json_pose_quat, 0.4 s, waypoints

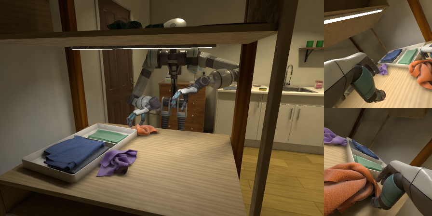R 589 -189 857, 28 -27 -92, 65 -65 39, 54, tips 22 21 153, 30 95 154, 6 96 154. L 650 165 1052, 32 -27 -91, -70 58 -42, 62, tips 21 -17 153, 30 -99 154, 6 -100 154. Base. Camera 1846 365 1383, -93 -25 -27, -25 97 0
{"right": {"position": [0.589, -0.189, 0.857], "rotation": [0.183, 0.906, 0.375, 0.077], "gripper": 0.054, "thumb": [0.022, 0.021, 0.153], "index": [0.030, 0.095, 0.154], "middle": [0.006, 0.096, 0.154]}, "left": {"position": [0.650, 0.165, 1.052], "rotation": [0.092, -0.417, 0.883, -0.194], "gripper": 0.062, "thumb": [0.021, -0.017, 0.153], "index": [0.030, -0.099, 0.154], "middle": [0.006, -0.100, 0.154]}, "base": [0.000, 0.000, 0.000]}

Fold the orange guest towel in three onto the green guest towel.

{"right": {"position": [0.598, -0.199, 0.855], "gripper": 0.055, "thumb": [0.021, 0.021, 0.153], "middle": [0.006, 0.096, 0.155]}}
